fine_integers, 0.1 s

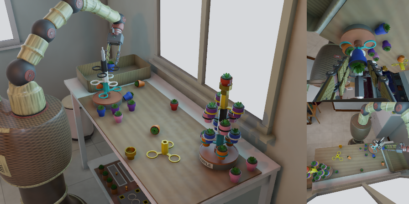R 606 -7 226, -63 -29 -71, 43 -90 -1, 47. Base. Camera -667 -1322 992, 68 53 -50, 61 -79 -2
60626,-693,22617,27025,6086,-11039,4659,0,0,0

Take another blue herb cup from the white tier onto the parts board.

61112,-506,22814,27017,6088,-11043,4387,8,10,2
